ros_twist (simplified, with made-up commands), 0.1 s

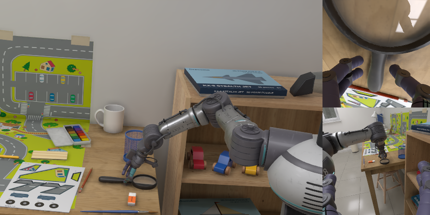R 295 -100 1054, -15 99 -7, 99 15 -6, 83, tips 0 -50 96, 8 49 97, -8 49 97. L 226 545 762, 1 44 -90, -96 -26 -14, 28, tips 0 20 96, 8 -19 97, -8 -19 97. Camera -1214 201 1540, 93 16 -34, 20 -97 9

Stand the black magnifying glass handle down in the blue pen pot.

right_twist: {linear: {x: 0.000, y: 0.000, z: 0.000}, angular: {x: 0.00, y: 0.00, z: 0.00}}
right_gripper: {position: 0.083}
right_thumb: {thumb_x: 0.000, thumb_y: 0.000, thumb_z: 0.000}
right_index: {index_x: 0.000, index_y: 0.000, index_z: 0.000}
right_middle: {middle_x: 0.000, middle_y: 0.000, middle_z: 0.000}
left_twist: {linear: {x: -0.001, y: 0.000, z: -0.025}, angular: {x: 0.00, y: 0.00, z: 0.00}}
left_gripper: {position: 0.018}
left_thumb: {thumb_x: 0.000, thumb_y: -0.018, thumb_z: 0.000}
left_index: {index_x: 0.000, index_y: 0.021, index_z: 0.000}
left_middle: {middle_x: 0.000, middle_y: 0.021, middle_z: 0.000}
